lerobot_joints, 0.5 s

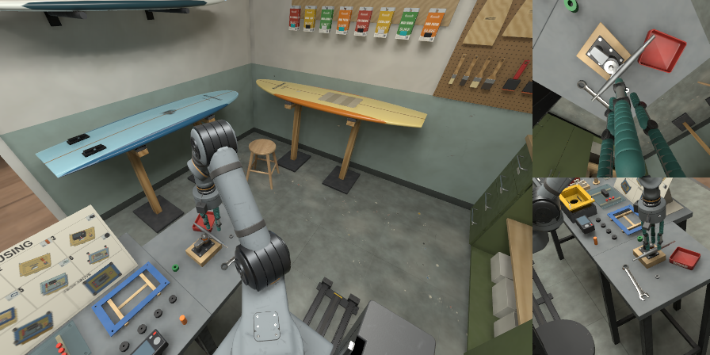R joints 49 -29 37 107 -10 41 -118, 508 -248 129, 1 0 -100, 100 -7 1, 36. Torso joints 828. Base. Camera -10 100 853, 46 -63 -63, -81 -59 0
{"j1.pos": 49.4, "j2.pos": -28.8, "j3.pos": 37.2, "j4.pos": 106.9, "j5.pos": -10.1, "j6.pos": 41.1, "j7.pos": -117.6, "grip.pos": 28, "t1.pos": 827.7, "forward.pos": 0.0, "left.pos": 0.0, "turn_left.pos": 0.0}

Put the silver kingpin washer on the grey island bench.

{"j1.pos": 46.3, "j2.pos": -32.5, "j3.pos": 40.4, "j4.pos": 106.7, "j5.pos": -9.7, "j6.pos": 38.1, "j7.pos": -93.8, "grip.pos": 28, "t1.pos": 827.3, "forward.pos": 0.0, "left.pos": 0.0, "turn_left.pos": 0.0}
